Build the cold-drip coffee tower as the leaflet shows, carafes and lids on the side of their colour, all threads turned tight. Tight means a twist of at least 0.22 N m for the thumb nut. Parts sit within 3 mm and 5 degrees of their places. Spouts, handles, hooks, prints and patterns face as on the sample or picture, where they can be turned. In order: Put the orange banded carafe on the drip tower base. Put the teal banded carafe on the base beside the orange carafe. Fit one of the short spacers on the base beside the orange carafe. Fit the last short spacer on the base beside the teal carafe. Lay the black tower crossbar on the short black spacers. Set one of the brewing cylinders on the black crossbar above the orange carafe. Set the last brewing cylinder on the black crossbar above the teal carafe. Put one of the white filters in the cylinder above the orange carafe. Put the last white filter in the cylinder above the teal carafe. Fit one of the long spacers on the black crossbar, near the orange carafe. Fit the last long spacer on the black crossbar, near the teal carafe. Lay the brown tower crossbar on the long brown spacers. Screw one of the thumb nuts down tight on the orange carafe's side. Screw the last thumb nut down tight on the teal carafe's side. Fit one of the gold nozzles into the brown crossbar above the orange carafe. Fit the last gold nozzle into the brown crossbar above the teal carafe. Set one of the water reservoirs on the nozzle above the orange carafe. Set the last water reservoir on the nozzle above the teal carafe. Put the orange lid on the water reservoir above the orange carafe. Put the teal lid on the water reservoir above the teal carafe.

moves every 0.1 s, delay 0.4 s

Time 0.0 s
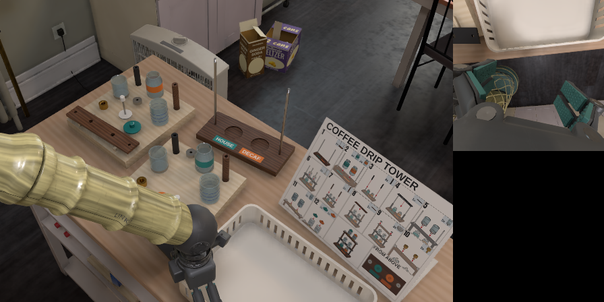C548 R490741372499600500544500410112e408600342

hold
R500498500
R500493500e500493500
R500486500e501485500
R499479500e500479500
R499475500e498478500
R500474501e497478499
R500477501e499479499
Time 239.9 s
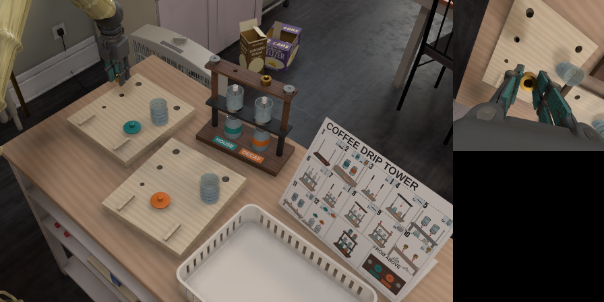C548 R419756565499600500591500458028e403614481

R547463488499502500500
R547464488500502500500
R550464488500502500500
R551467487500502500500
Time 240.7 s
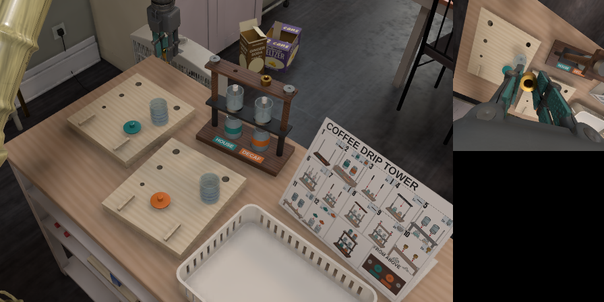C548 R461724555499600500588501452028e425598462

R556499486
R549507487500501499500
R540511490
R525514494
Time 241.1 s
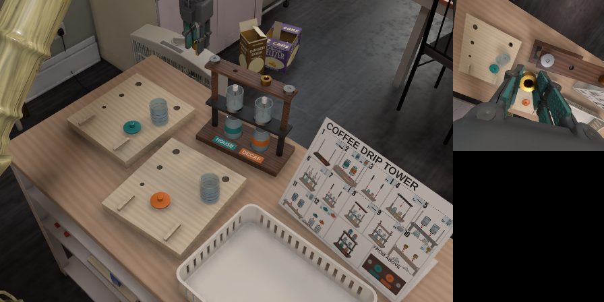C548 R485712549499600500586501450028e437598456

R513515497
R503513499
R499509500
R498504500
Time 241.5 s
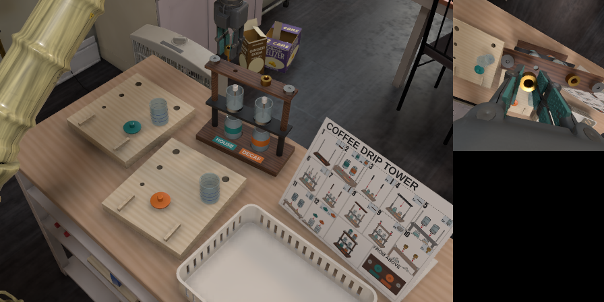C548 R507714544499600500586501448028e448605453

hold
hold
hold
hold
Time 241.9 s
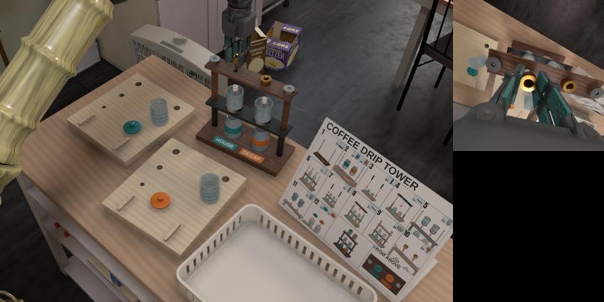C548 R511720543499600500586501448028e451608454

hold
R498499501
hold
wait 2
R499500500
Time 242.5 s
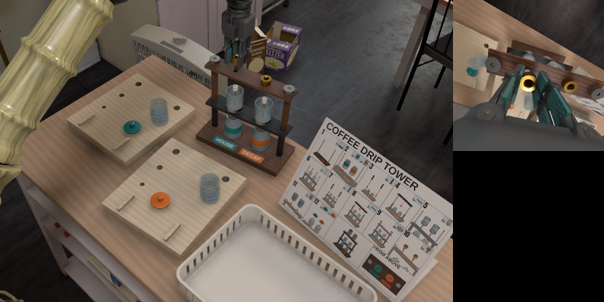C548 R511721543499600500586500448028e451608454

R499503500
R498505500
R499505500
R499504500
R499504500
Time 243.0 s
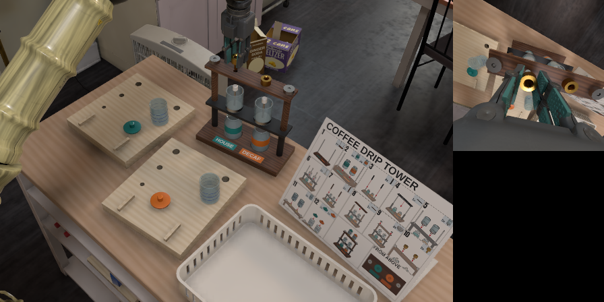C548 R510721544499600500586500448028e451608455

R499505500
R499505500
R499505500
R499504499
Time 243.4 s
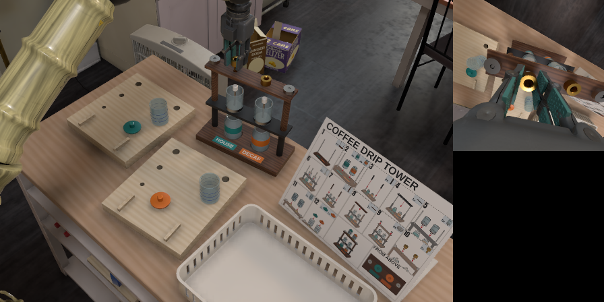C548 R510723544499600500586500448028e451609455

R499504499
R499504500
R499505500
R500504500
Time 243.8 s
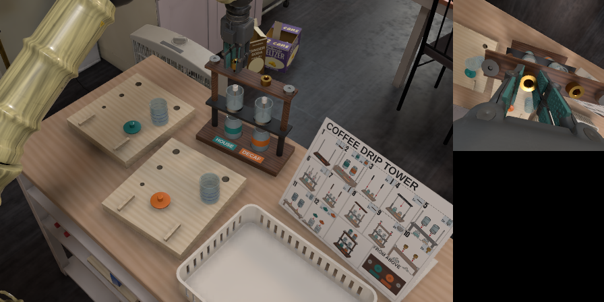C548 R510726544499600500586500448028e452611456

R500504499
R499504499
R499504500
hold
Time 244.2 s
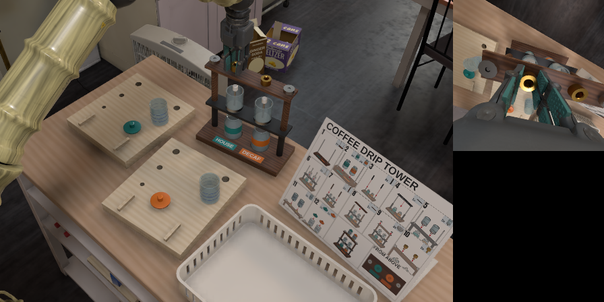C548 R510728544499600500586500448028e452612457

hold
R499501500499500500516
hold
hold
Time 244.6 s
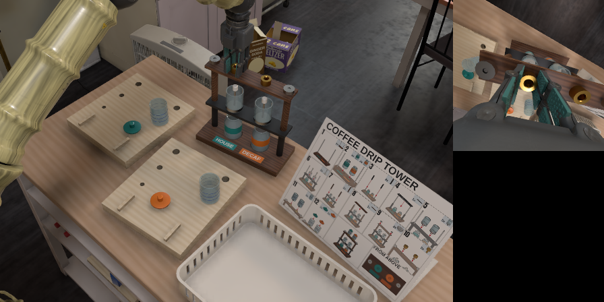C548 R510729544499600500586501448028e452612457

R500500499
R500497499
R499494500
R499487500
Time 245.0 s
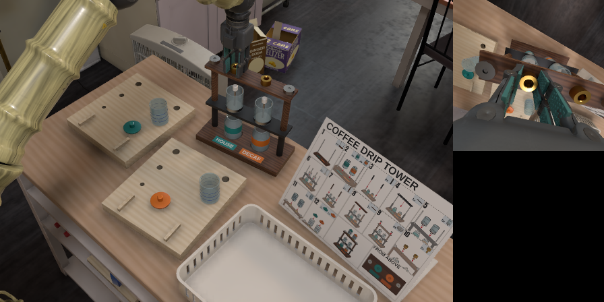C548 R510730544499600499586500448039e452613457

R498481497
R495484484
R491493469500500500537
R488506457
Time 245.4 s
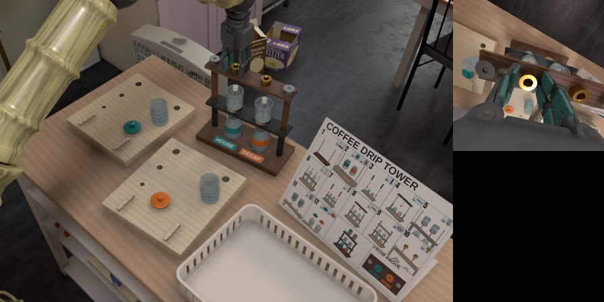C548 R510729544499600499586500448044e452612457

R486517450500501500500
R485526447
R485529446500502500500
R485531446
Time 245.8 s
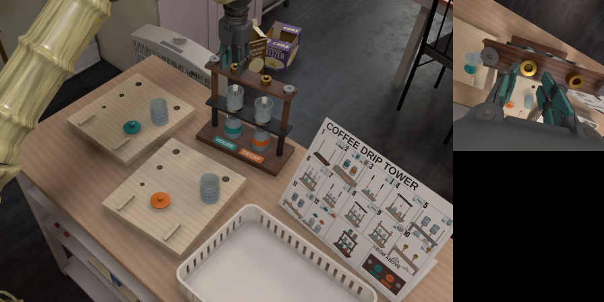C548 R508723537500600500586500448048e451605451

R485530447499501500500
R485532448499501501500
R486535449
R487538454499501500500
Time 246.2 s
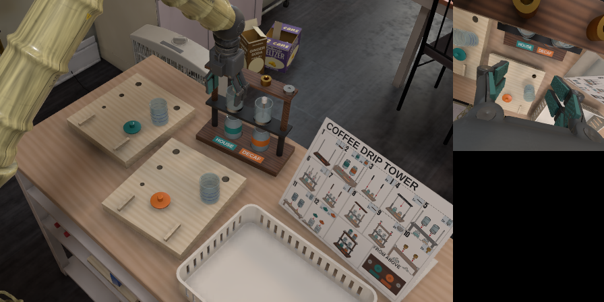C548 R503734514500600500585500447081e451596441

R488541458
R490541468500501500500
R493538476
R496529487
